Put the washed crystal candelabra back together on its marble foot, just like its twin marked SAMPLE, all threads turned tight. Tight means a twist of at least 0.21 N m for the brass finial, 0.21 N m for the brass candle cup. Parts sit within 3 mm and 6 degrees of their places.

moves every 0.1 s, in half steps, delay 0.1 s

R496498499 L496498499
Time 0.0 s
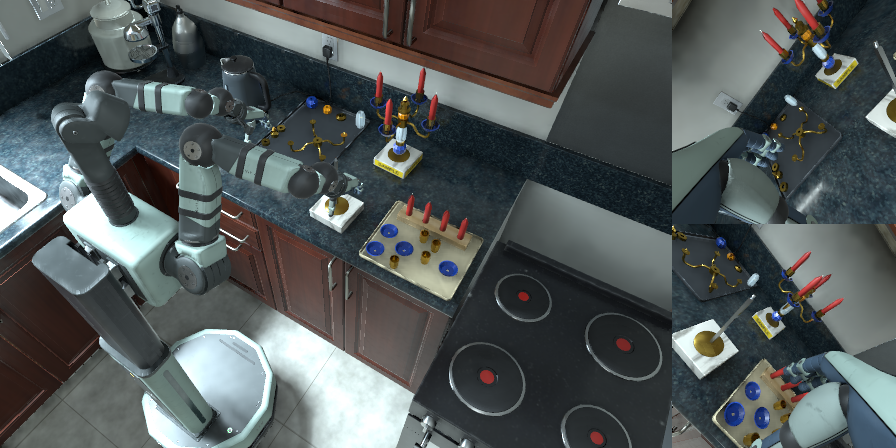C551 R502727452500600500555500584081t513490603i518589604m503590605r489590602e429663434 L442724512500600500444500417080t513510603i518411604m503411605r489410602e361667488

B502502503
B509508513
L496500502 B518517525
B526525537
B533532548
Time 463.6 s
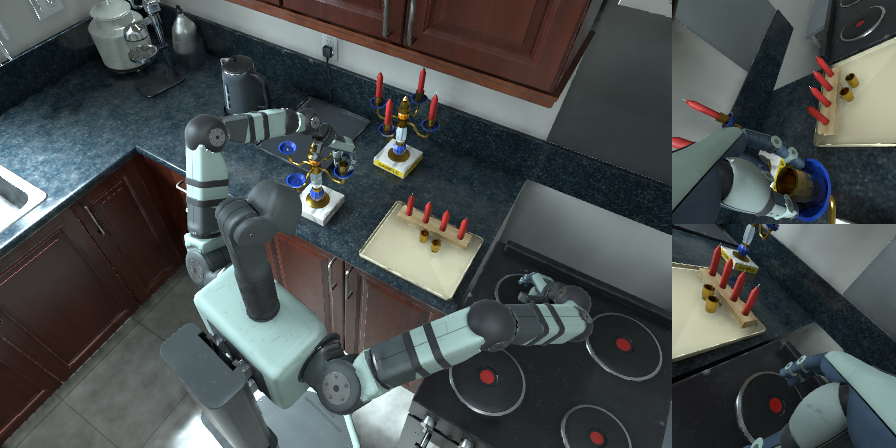C551 R617764402475597507529500596074t512496604i520583605m505583605r492534555e567694347 L504741497500600499404499472007t497475605i528448606m505463558r492465553e428668448

Lt513508500i488492500
Lt516506500i485494500
Lt512502499i489499499
Lt506496499i495505499
Lt502490498i500511498
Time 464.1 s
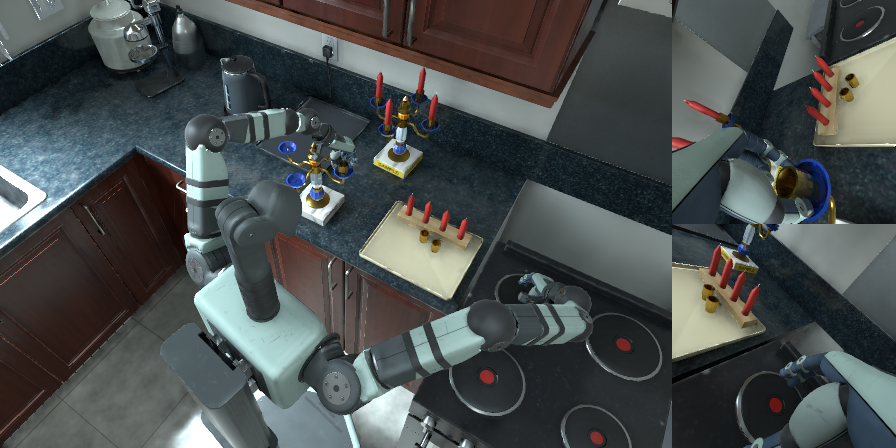C551 R617763402475597507529500596074t512496604i520583605m505583605r492534555e567694347 L504741496500600499404499472019t512483605i513440606m505463558r492465553e427668448

Lt501488498i502512498
Lt498489498i502511498
Lt497489498
Lt497489498i503511497
Lt496488498i504512497
Lt496487498i505512497
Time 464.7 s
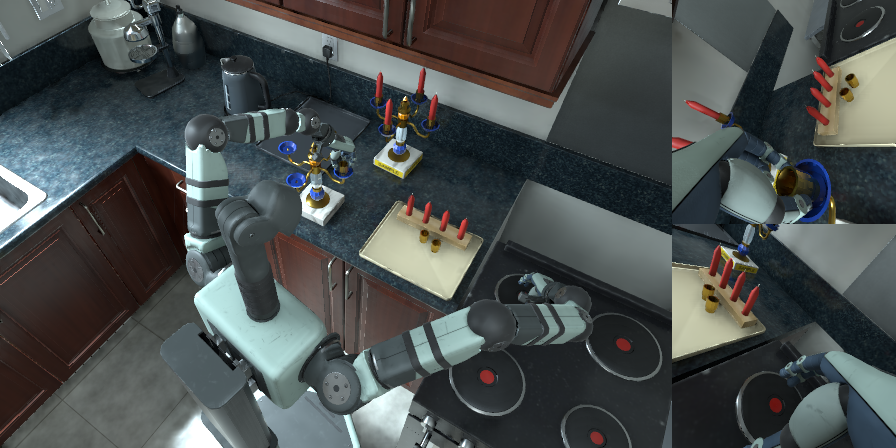C551 R617764402475597507529500596074t512496604i520583605m505583605r492534555e567694347 L504741496500600499404499472014t511480604i514444606m505463558r492465553e427668448

Lt496486498i504513497
Lt497485498i503513497
Lt499485499i501513497
Lt501486499i499513497
Lt496497500i503501500
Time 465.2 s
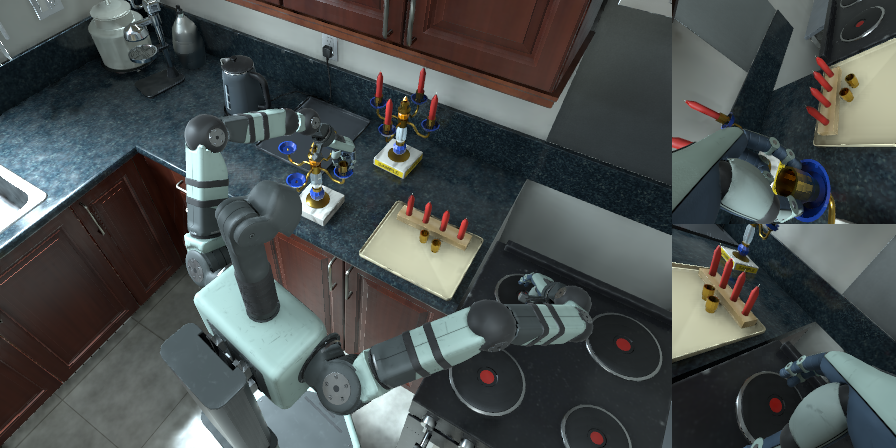C551 R617763402475597507529500596074t512496604i520583605m505583605r492534555e567694347 L504741496500600499404499472008t501476605i524448606m505463558r492465553e427668448

Lt495500499i504498500
Lt496502500i503497500
Lt502505500i498494500
Lt510508500i491492500
Lt515507500i485493500
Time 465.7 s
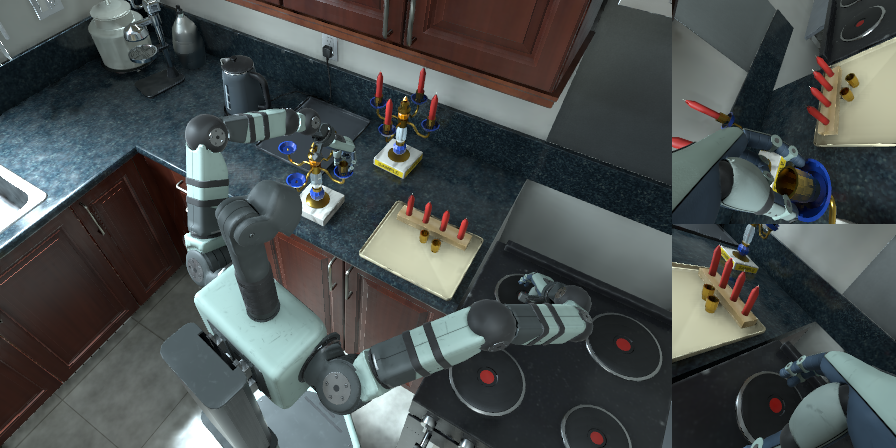C551 R617764402475597507529500596074t512496604i520583605m505583605r492534555e567694347 L504741497500600499404499472010t496477605i528446606m505463558r492465553e428668448

Lt514504499i487497500
Lt509499499i493502499
Lt504492499i499509499
Lt501488498i501512498
Lt498489498i501511498
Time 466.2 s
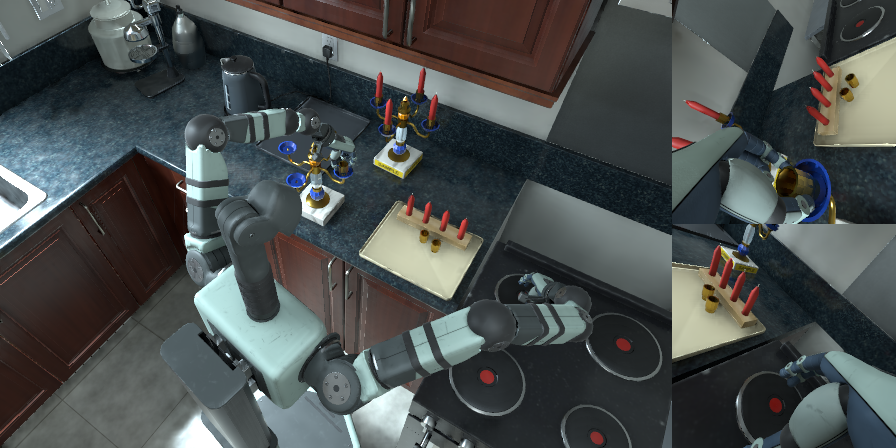C551 R617763402475597507529500596074t512496604i520583605m505583605r492534555e567694347 L504741497500600499404499472016t514481604i513442605m505463558r492465553e427668448

Lt497490498i501511497
Lt497489498i503511497
Lt496489498i504511497
Lt496488498i505511497
Lt495486498i504512497
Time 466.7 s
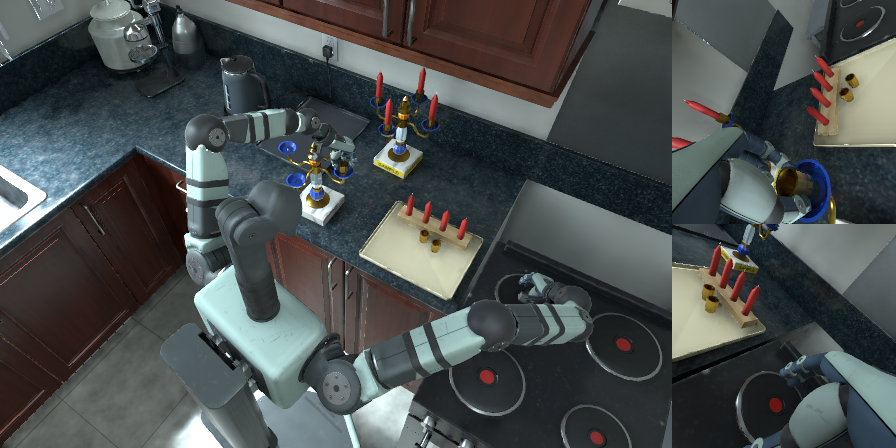C551 R617764402475597507529500596074t512496604i520583605m505583605r492534555e567694347 L504741496500600499404499472013t509480605i516444606m505463558r492465553e428668448

Lt496485498i503513497
Li502513497
Lt500486499i500513497
Lt496497500i503503500
Lt495500500i503499500
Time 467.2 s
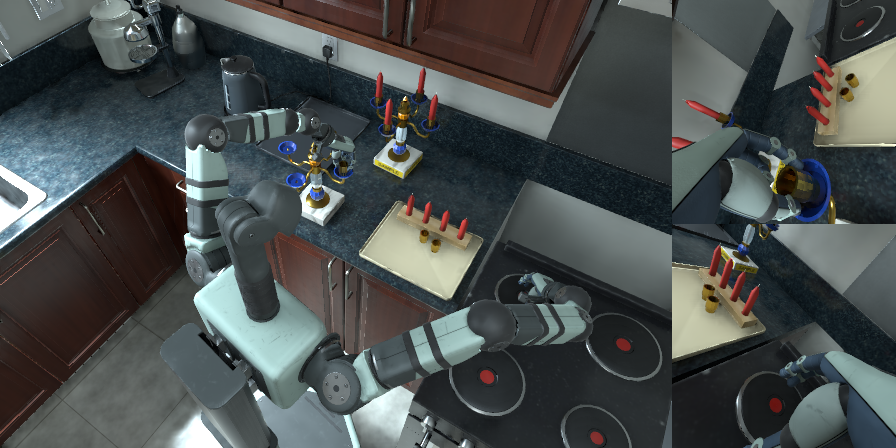C551 R617764402475597507529500596074t512496604i520583605m505583605r492534555e567694347 L504741497500600499404499472006t499475605i525449606m505463558r492465553e428668448

Lt496501500i503498500
Lt500503500i500496500
Lt507506500i494493500
Lt514508500i487492500
Lt516507500i486494500
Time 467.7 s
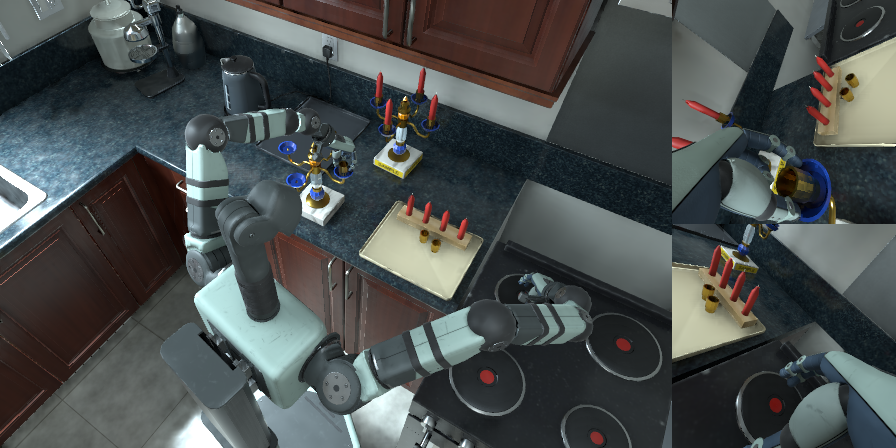C551 R617764402475597507529500596074t512496604i520583605m505583605r492534555e567694347 L504741497500600499404499472013t500479605i524443606m505463558r492465553e428668448

Lt511502499i491500499
Lt505494499i496506499
Lt501488498i500512498
Lt500488498i501512498
Lt498490498i502511498
Lt497490498
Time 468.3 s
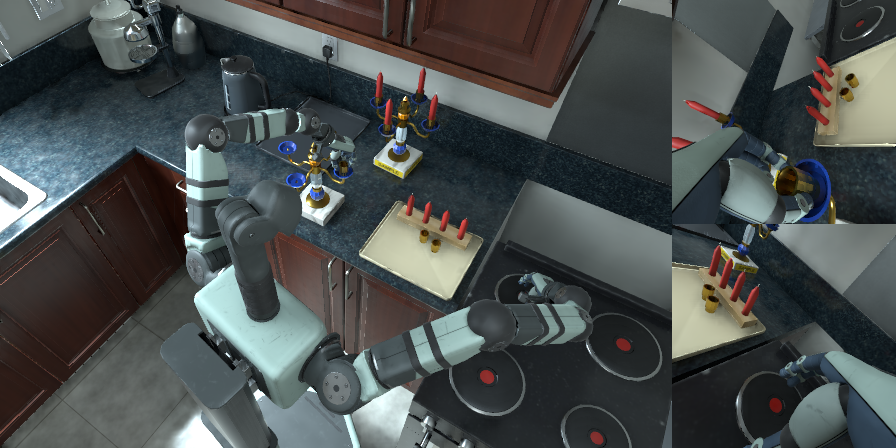C551 R617764402475597507529500596074t512496604i520583605m505583605r492534555e567694347 L504741497500600499404499472014t513480604i512443605m505463558r492465553e427668448

Lt496489498i504511497
Lt496488498i505512497
Lt496487498i505512497
Lt497486498i504513497
Lt497485499i502513497
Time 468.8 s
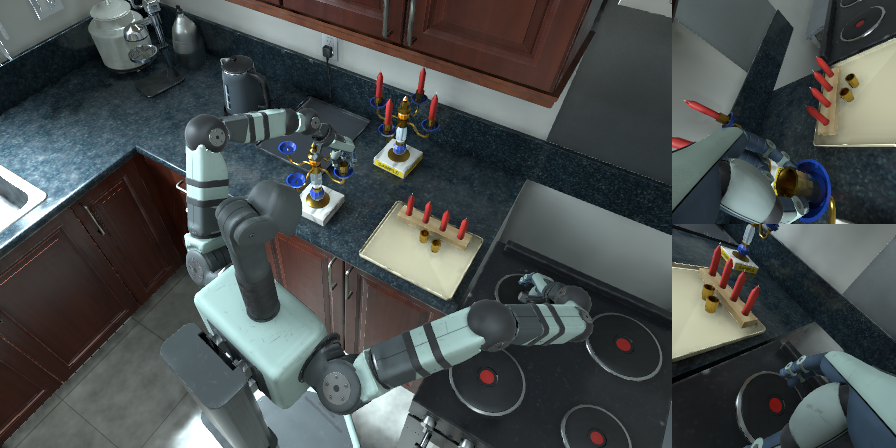C551 R617764402475597507529500596074t512496604i520583605m505583605r492534555e567694347 L504741496500600499404499472012t507479605i518445606m505463558r492465553e427668448

Li500513497
Lt501486499
Lt496499500i504501500
Lt495501499i504498500
Lt497502500i503497500
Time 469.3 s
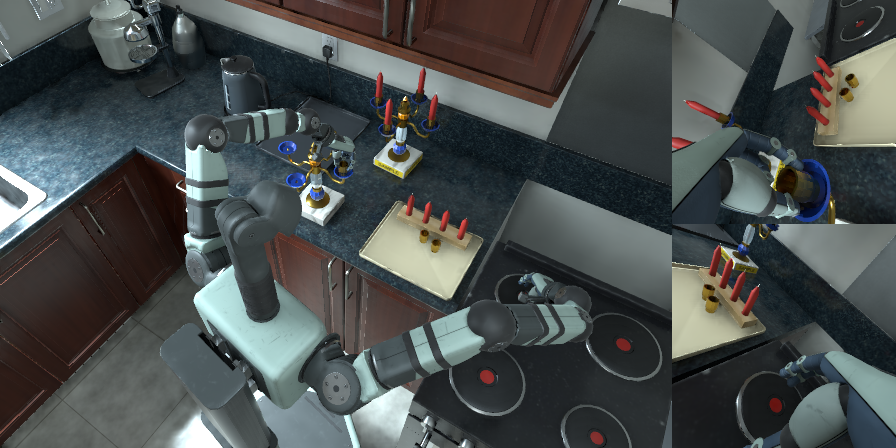C551 R617763402475597507529500596074t512496604i520583605m505583605r492534555e567694347 L504741496500600499404499472006t498475605i526449606m505463558r492465553e427668448

Lt504506500i497494500
Lt511508500i489492499
Lt516507500i485493500
Lt513503500i488497500
Lt508497499i495504499
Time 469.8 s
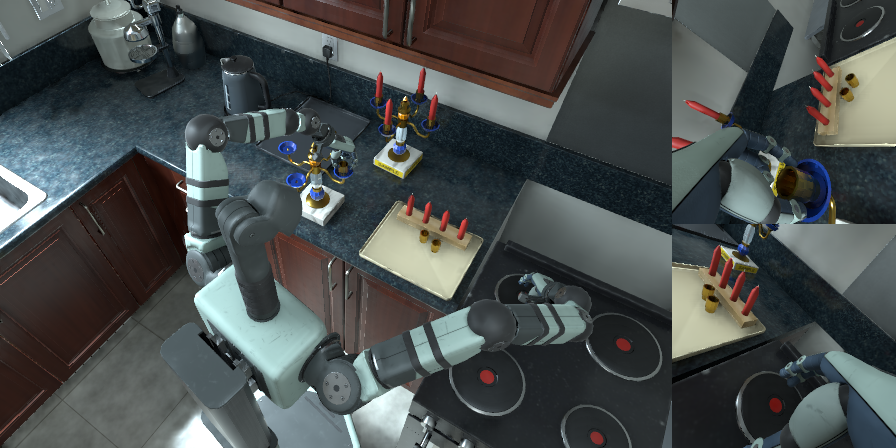C551 R617764402475597507529500596074t512496604i520583605m505583605r492534555e567694347 L504741497500600499404499472018t506482605i518440606m505463558r492465553e427668448

Lt503491498i499510498
Lt501488498i501513498
Lt498489498
Lt497489498i502511498
Lt496489498i503511497
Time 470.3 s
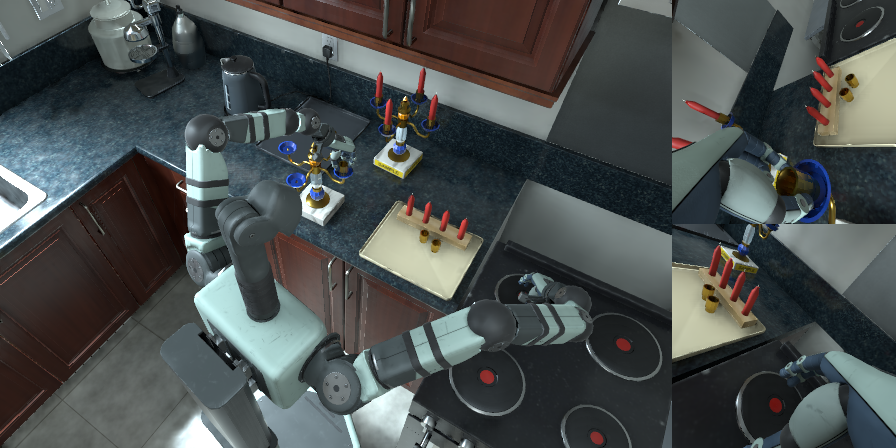C551 R617764402475597507529500596074t512496604i520583605m505583605r492534555e567694347 L504741496500600499404499472014t512480604i512444606m505463558r492465553e427668448

Lt496488498i504512497
Lt496487498i505512497
Lt496486498i505512497
Lt496485498i503513497
Lt498485499i502513497
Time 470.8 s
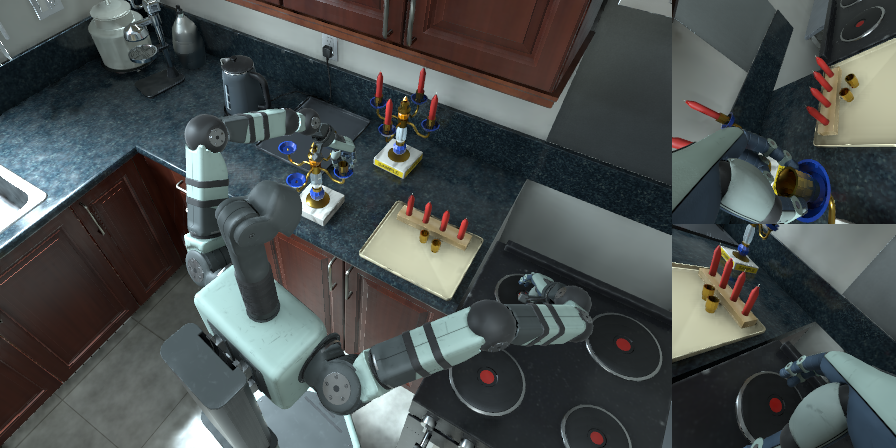C551 R617763402475597507529500596074t512496604i520583605m505583605r492534555e567694347 L504741496500600499404499472011t505478605i521446606m505463558r492465553e427668448

Lt500485499i500513497
Lt495497500i503502500
Lt495500499i504498500
Lt496501499i503497500
Lt501504500i499495500
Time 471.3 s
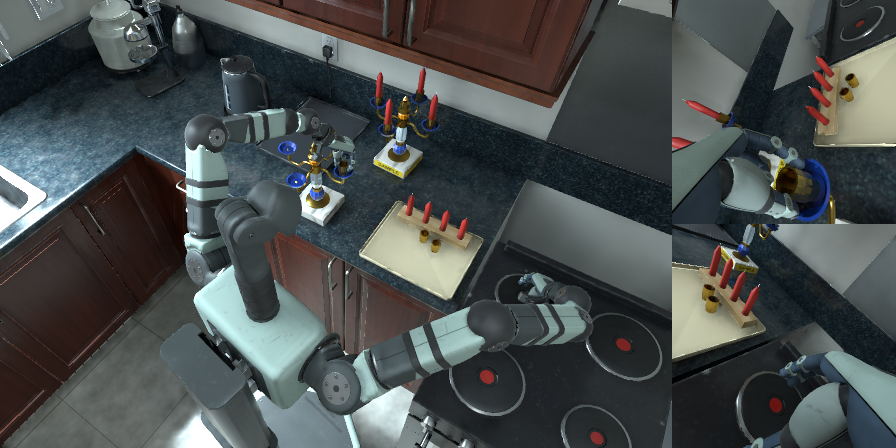C551 R617764402475597507529500596074t512496604i520583605m505583605r492534555e567694347 L504741496500600499404499472007t496475605i528448606m505463558r492465553e428668448

Lt508508500i492493500
Lt515508500i486493500
Lt515506500i486495500
Lt510500499i492501499
Lt504493499i497508499
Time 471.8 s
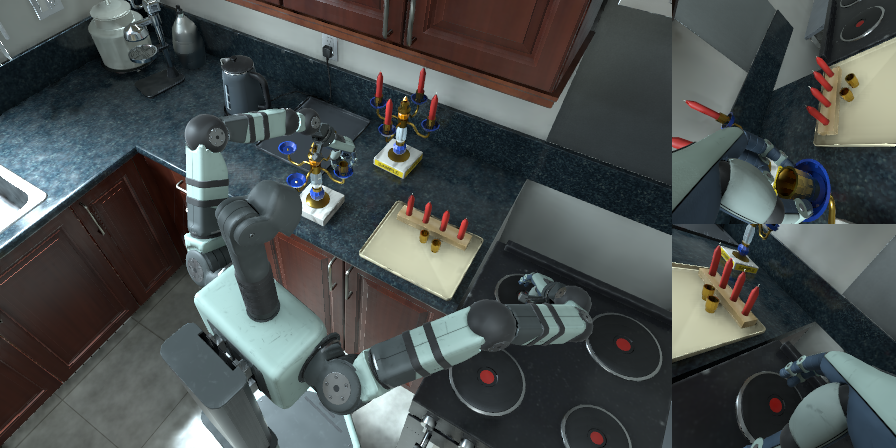C551 R617763402475597507529500596074t512496604i520583605m505583605r492534555e567694347 L504741496500600499404499472020t511484605i514439606m505463558r492465553e427668448

Lt501488498i501512498
Lt498489498i502512498
hold
Lt497490498i502511497
Lt496489498i503511497
Lt495488498i504512497
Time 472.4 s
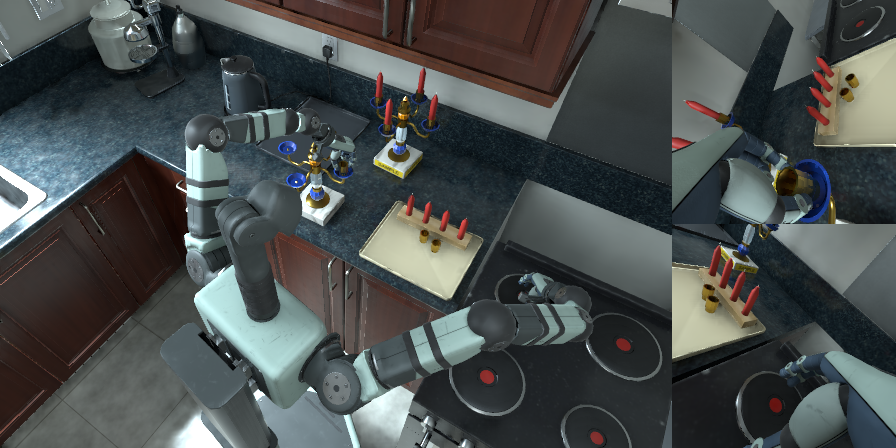C551 R617764402475597507529500596074t512496604i520583605m505583605r492534555e567694347 L504741496500600499404499472014t512480604i513444606m505463558r492465553e427668448

L496500499t495487498i505512497
Lt496486498i505513497
Lt497485499i503513497
Li500513497
Lt495496500i503504500
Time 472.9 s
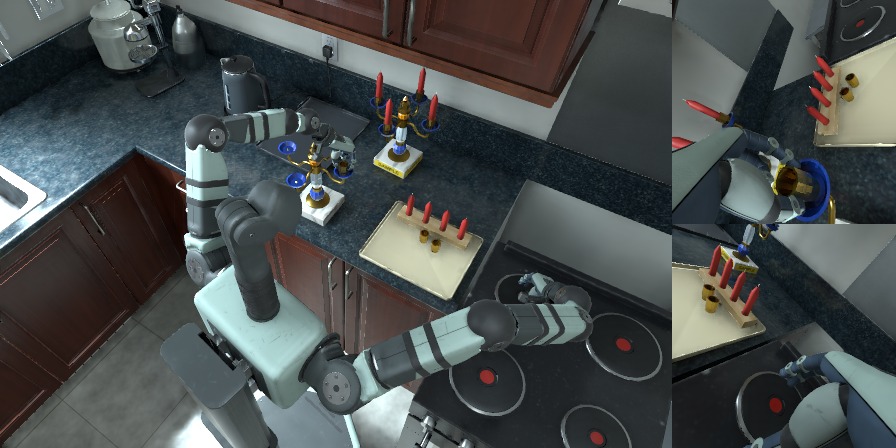C551 R617763402475597507529500596074t512496604i520583605m505583605r492534555e567694347 L504741497500600499404499472009t503477605i523447606m505463558r492465553e427668448

Lt494499499i504501500
Lt494500499i504499500
Lt498502499i501497499
Lt505506500i495493499
Lt513508500i488492500
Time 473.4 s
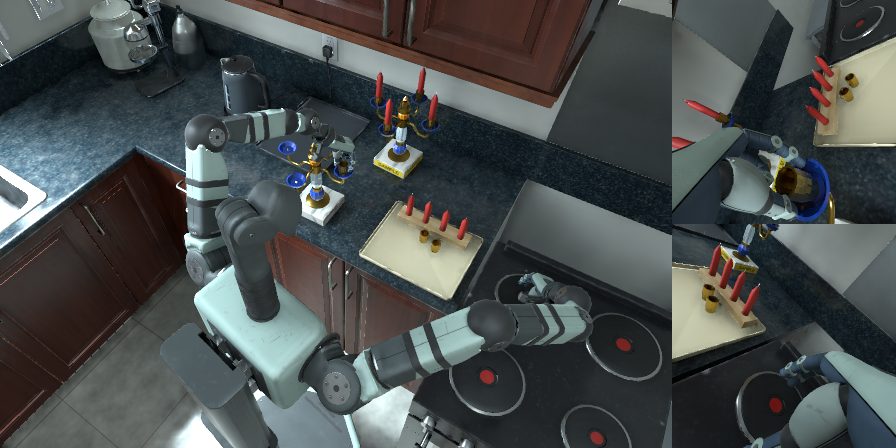C551 R617764402475597507529500596074t512496604i520583605m505583605r492534555e567694347 L504741496500600499404499472008t495476604i528447606m505463558r492465553e427668448

Lt516507500i485494500
Lt512503500i489499500
Lt506496499i495505499
Lt502490498i500511498
Lt501487498i502513498
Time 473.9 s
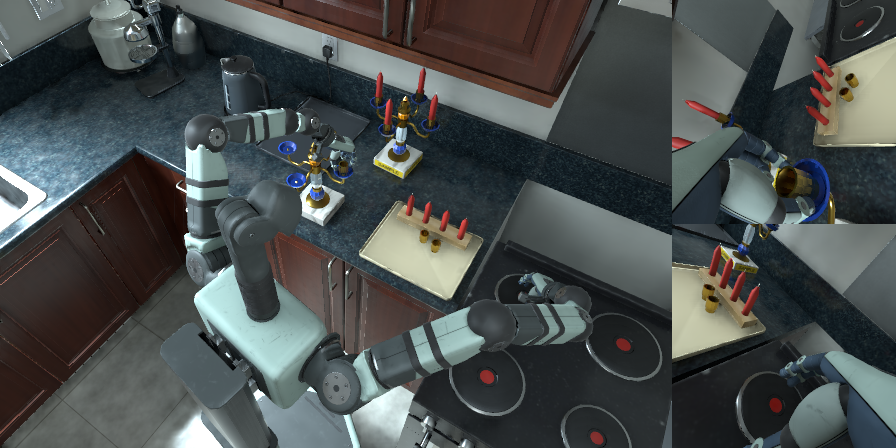C551 R617764402475597507529500596074t512496604i520583605m505583605r492534555e567694347 L504741496500600499404499472017t513482605i512441605m505463558r492465553e427668448

Lt498490498
Lt497490498
Lt497490498i503511497
Lt496489498i504512497
Lt495488498i505512497
Lt494486498i505513497
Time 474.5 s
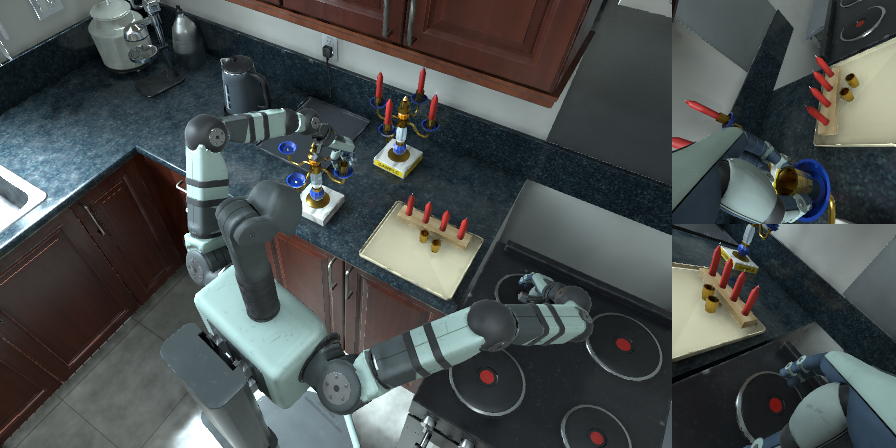C551 R617764402475597507529500596074t512496604i520583605m505583605r492534555e567694347 L504741496500600499404499472013t511479605i515444606m505463558r492465553e427668448

Lt495486499i504514497
Lt496485499i501514497
Li499512497
Lt498490499i499507498
Lt494496499i502500500
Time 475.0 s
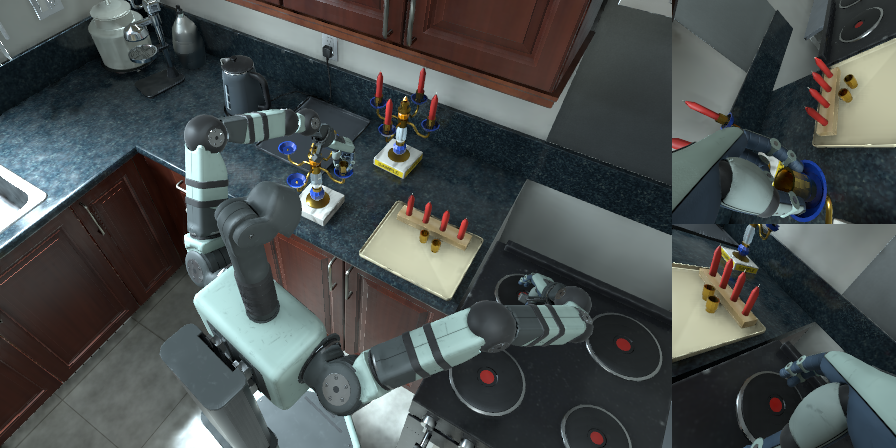C551 R617763401475597507529500596074t512496604i520583605m505583605r492534555e567694347 L504740496500600499404499472007t504476606i524451605m505463558r492465553e427668448

Lt491500498i504495500
Lt493501498i503495500
Lt501504499i498493500
Lt509507500i491492500
Lt514508500i487493500
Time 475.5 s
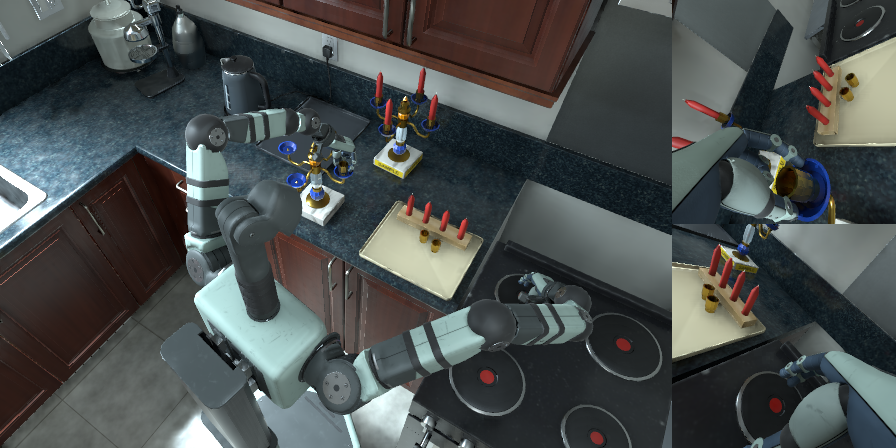C551 R617764402475597507529500596074t512496604i520583605m505583605r492534555e567694347 L504741497500600499404499472010t497477605i527446605m505463558r492465553e428668448

Lt499500500i501500500
L498500499t501500500i499500500m500500502r500500501
Lt506501500i495498500m500501504r500501503
hold
hold
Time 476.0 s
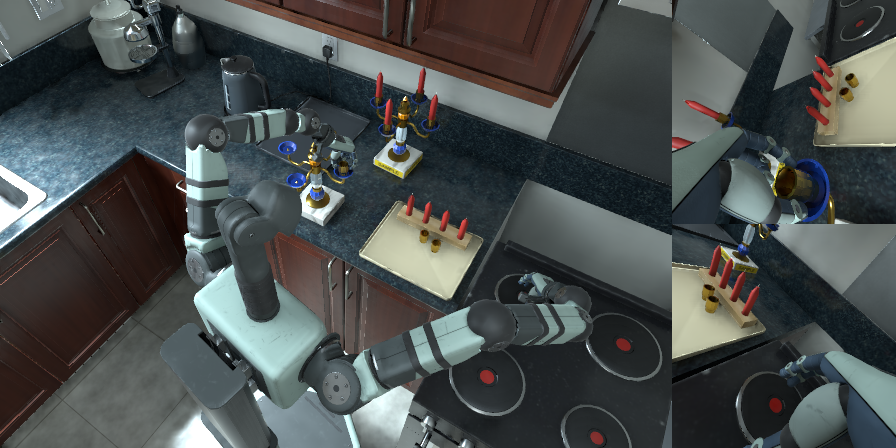C551 R617763402475597507529500596074t512496604i520583605m505583605r492534555e567694347 L504741496500600499404499472017t506482605i518440606m505463560r492465554e428668448

L496492499i498499500
L496486499
L496476499
L498468499i499500500
L498470499
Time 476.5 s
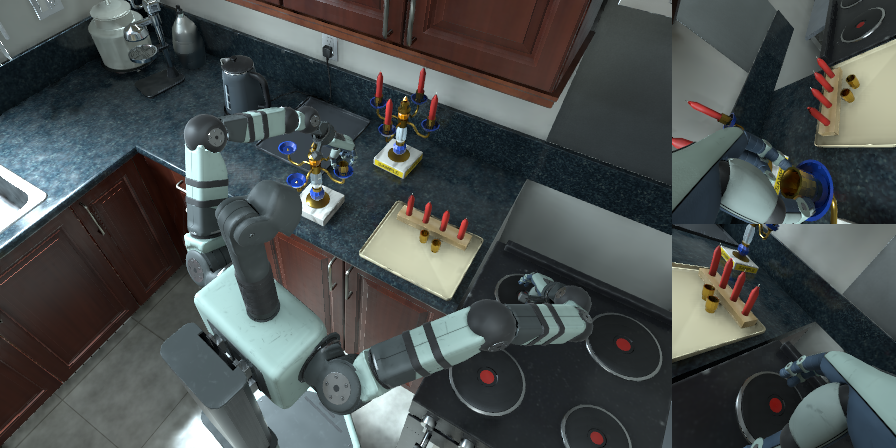C551 R617764402475597507529500596074t512496604i520583605m505583605r492534555e567694347 L504738497500600499404499472020t512484605i513438606m505464562r492466555e427668447

L498480499
hold
hold
hold
hold
hold
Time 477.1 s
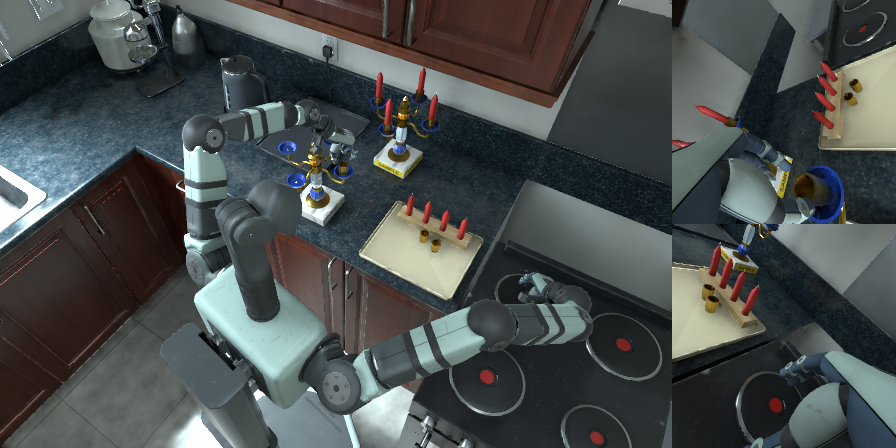C551 R617764402475597507529500596074t512496604i520583605m505583605r492534555e567694347 L504734497500600499404499472020t512484605i512438606m505464562r492466555e427667446

hold
L497500497
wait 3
Lt501501500i500499500m500500501
Lt501506501i501493501m499501508
Lt501514501i504482501m498491527
Lt500522499i504481500m498468539
Lt500518498i505482498m500450532
Lt500514497i504490497m502456514
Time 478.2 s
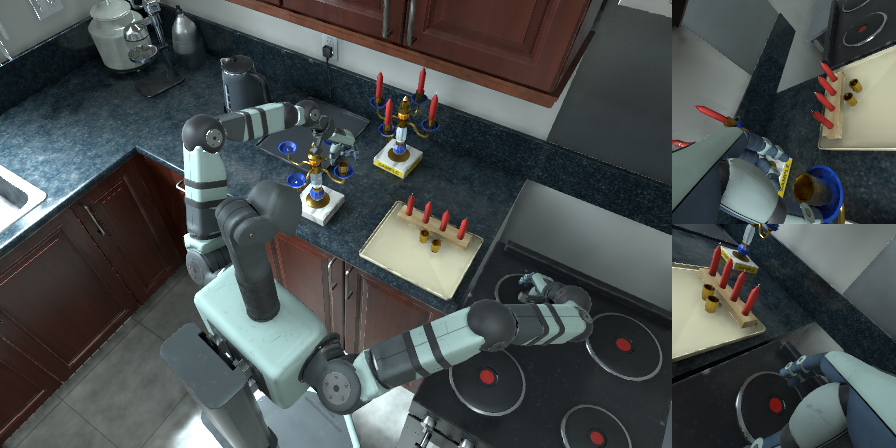C551 R617764402475597507529500596074t512496604i520583605m505583605r492534555e567694347 L504734496500600499404499472046t513497606i515422607m504455591r492466555e427667446

Li503494498m502475502
hold
hold
hold
hold
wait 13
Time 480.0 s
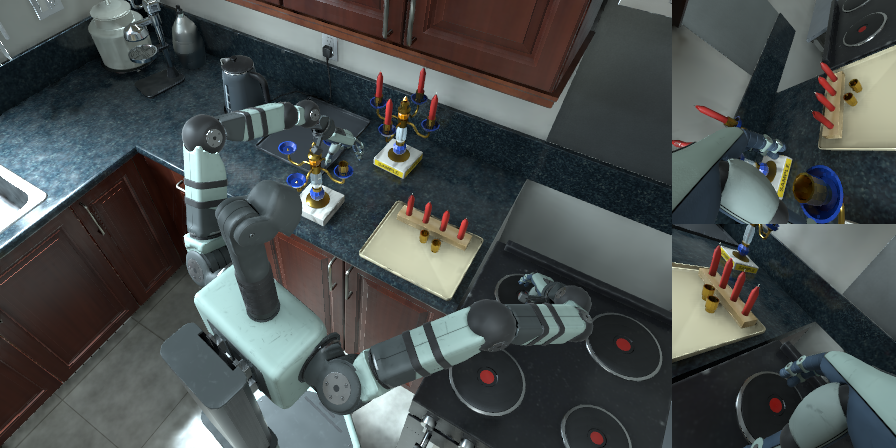C551 R617764402475597507529500596074t512496604i520583605m505583605r492534555e567694347 L504734496500600499404499472080t513511603i520412605m505411605r492466555e427667446

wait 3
Lt500498501i500501500
L497500500t500491502i500504501m500503500
L497502500500498500500t500488501i500507500m500507499
L496506499t500487501i501507500m500510500
L497510497500496500500t500489500i501507499m500510500
L497510497t500490500i500507499m500511500
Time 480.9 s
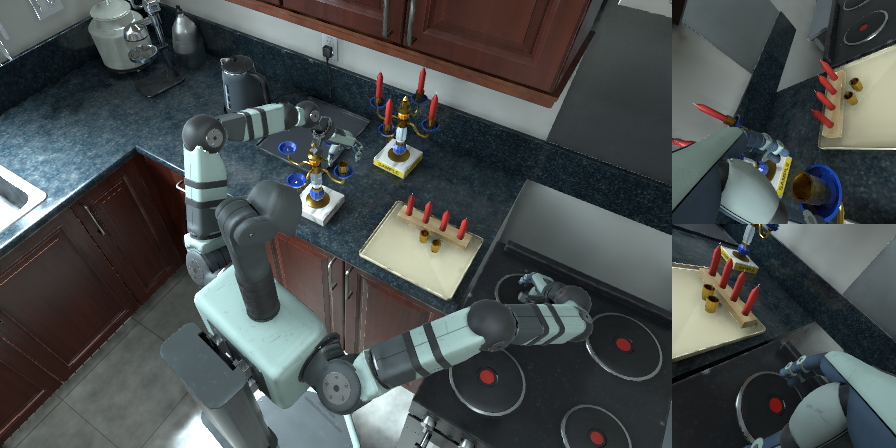C551 R617764402475597507529500596074t512496604i520583605m505583605r492534555e567694347 L504735497500600499404499471064t513498605i520422606m505419605r492466555e427667446

L497510497500496500500t500490500i500508500m500511500
L496510499500496500500t500496500i500510500m500511500
L496510499500496500500t500497500i500504500m500505500
L496510499500496500500t500497500i500504500m500504500
L496510499501496498500
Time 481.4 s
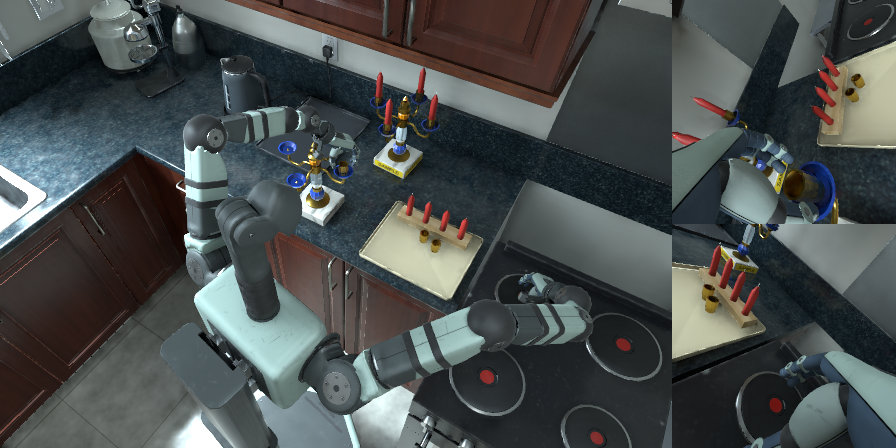C551 R617764402475597507529500596074t512496604i520583605m505583605r492534555e567694347 L504738496499600499405499468042t513488605i520433606m505433605r492466555e427667446

L496510499501496498500t501486498i499508499m500507499r500500498
L497508500498496499500t500500499i500502500m500501500r500501500
L498506499t500503500i500499500r500500501
L498504499500498500500r500500501
hold
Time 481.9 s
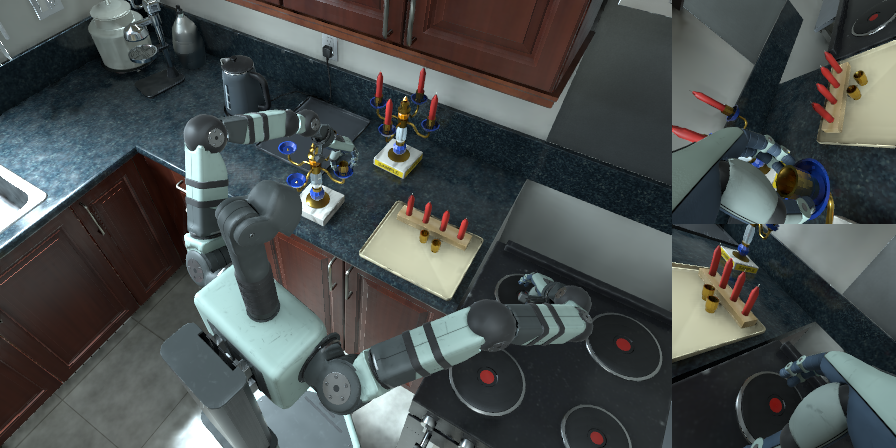C551 R617764402475597507529500596074t512496604i520583605m505583605r492534555e567694347 L504741496500600498406500465035t513484604i520437605m505436605r492466556e427667447

hold
hold
Lt500496500i500504500m500503500
L494498498t500492500i500507500m500507500
Lt500489500i500510500m500510500
Lt500495500i500506500m500505500
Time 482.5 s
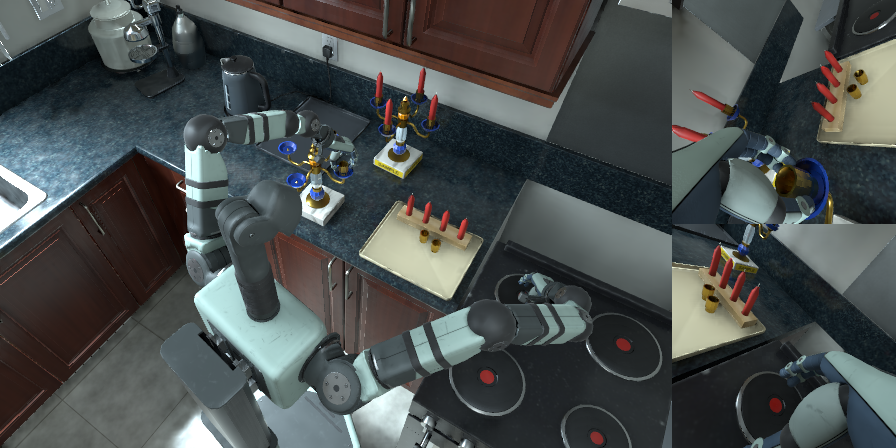C551 R617764402475597507529500596074t512496604i520583605m505583605r492534555e567694347 L503741496500600499407500464028t513481605i520440606m505440605r492466556e427667446

L497500497500506500500i500500499m500499500
L496500499500516500500t501488497i499507498m500506498r500500499
L496500499500522500500t502475491i498514496m500513495r500500497
L497500500500524500500t503472488i498516495m500516493
L497500500500524500500t501478491i498513496m500513494r500500498
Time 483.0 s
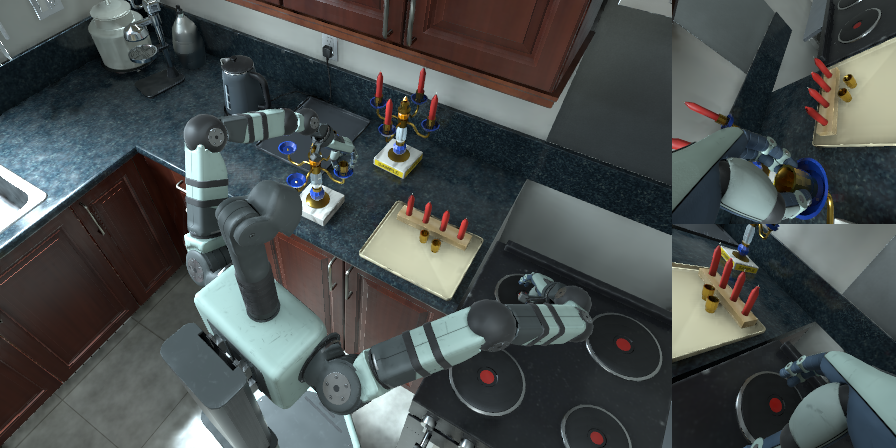C551 R617764402475597507529500596074t512496604i520583605m505583605r492534555e567694347 L503741496500600499403500475021t514476604i520443605m505442605r492466554e427668448

L497498500500526500500t500475490i498514496m499514494r500500498
L497498500500526500500t499472488i498516495m499515494r500500498
L497498500500526500500t499469486i498517494m500516493r500500498
L497500500500526500500r500500498
L497500497500526500500t498469486r500500498
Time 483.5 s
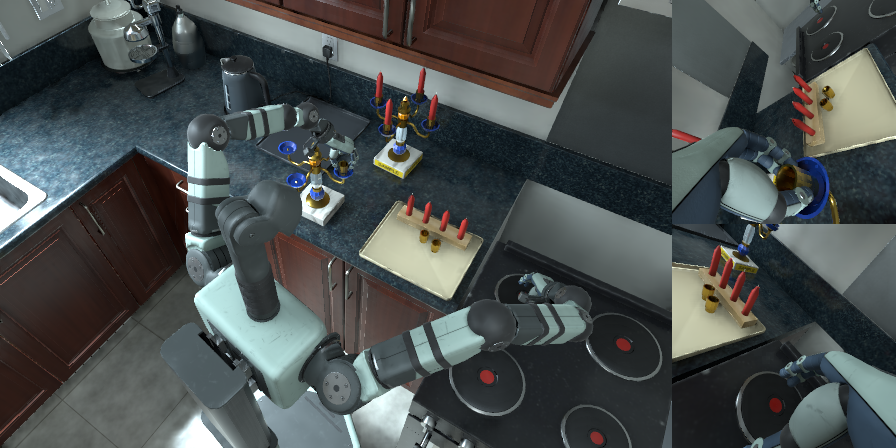C551 R617764402475597507529500596074t512496604i520583605m505583605r492534555e567694347 L503741497499600499400499498020t517476604i520444605m504443605r492466551e427671452

L497500497500524500500r500499498
L497500497500524500500
L498500499500522500500
L498500499499516502500t496469486r500499499
L497498497499512502500
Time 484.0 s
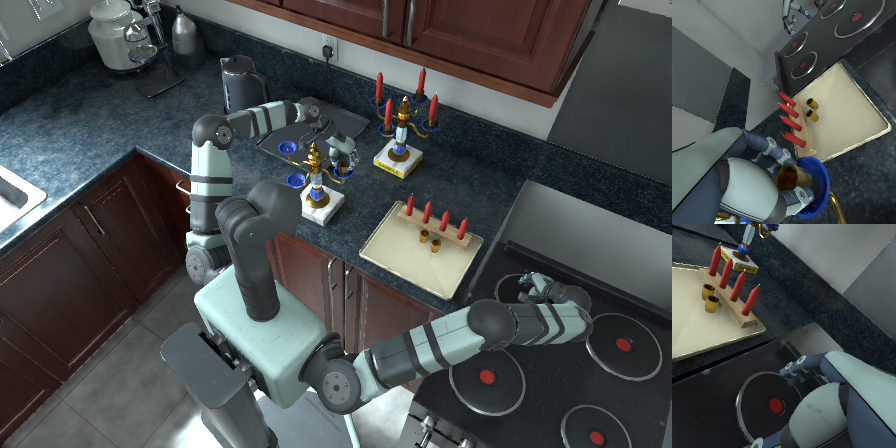C551 R617764402475597507529500596074t512496604i520583605m505583605r492534555e567694347 L503741497500600499402500519020t517476604i520443605m504444605r492465548e428675456

L497500497500510500500
L497500497500510500500
L497498497500510500500
L497500497500510500500t495469485m500514494r500499499
L497500497500508500500
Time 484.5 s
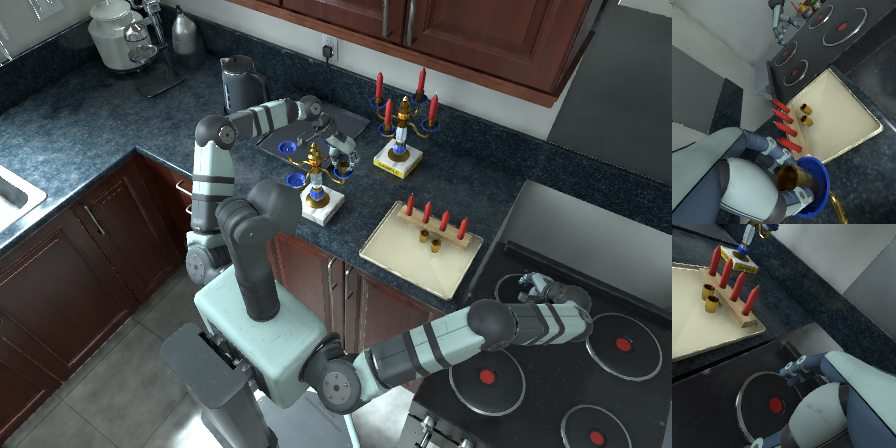C551 R617764402475597507529500596074t512496604i520583605m505583605r492534555e567694347 L503741497499600499404499527020t516476604i520443605m504444605r492464548e429676457

L497500497500508500500
L498500499500510500500
L498500499500510500500
L498500499500510500500t494469485
L498500499500510500500
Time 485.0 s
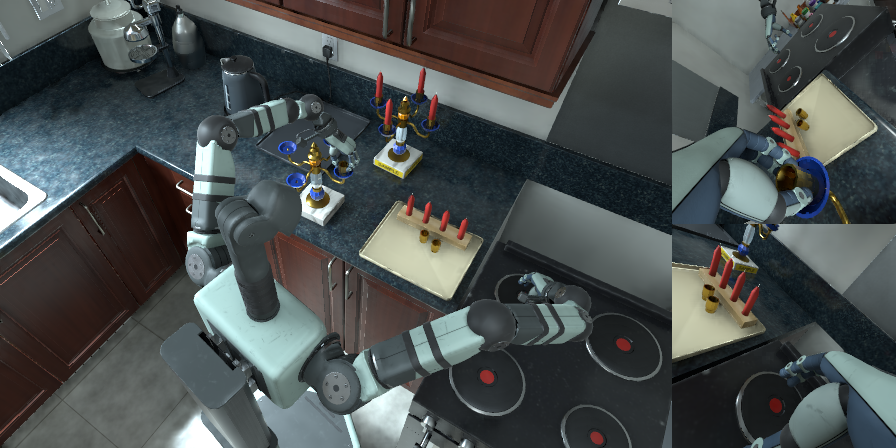C551 R617763402475597507529500596074t512496604i520583605m505583605r492534555e567694347 L503741497500600499406500534020t516476604i520443605m504444605r492463547e430677458

L498500499500510500500
L498498499500500500500
hold
hold
hold
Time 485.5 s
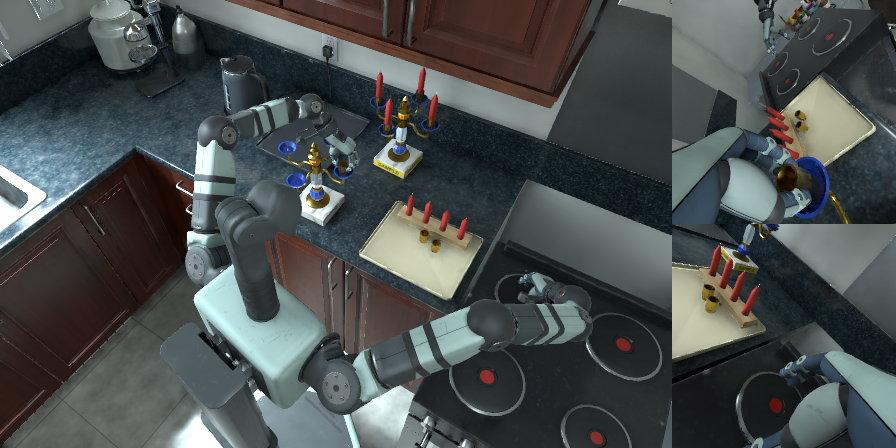C551 R617763402475597507529500596074t512496604i520583605m505583605r492534555e567694347 L503741497500600499406500535020t514476604i520443605m504444605r492463547e430678459

L498500499
Lt496474489i498515495m501513495
L498500499500498500500t497488496i499506498m501505498
L498500499500496500500t500501500i500499500m500499500
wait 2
Lt499500500i500499500m500499500
Lt499501500i500498500m500497500
Lt499506500i500494500m500493500r500501502
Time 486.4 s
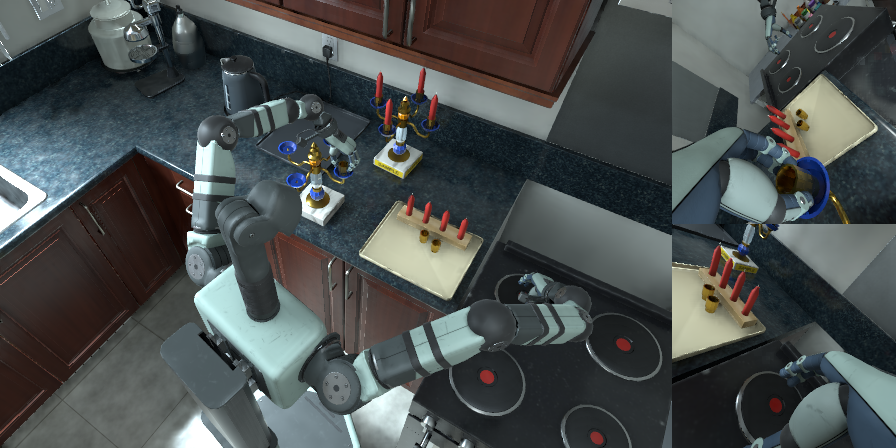C551 R617764402475597507529500596074t512496604i520583605m505583605r492534555e567694347 L503741497500600499406500533025t514479604i520441605m504442605r492463547e430678459

Lt499509500i500494500m501493500r500502505
L497498497t499506500i500496500m501496500r500502505
Li500499500m501499500r500501505
Lr500501504
Lt500499500
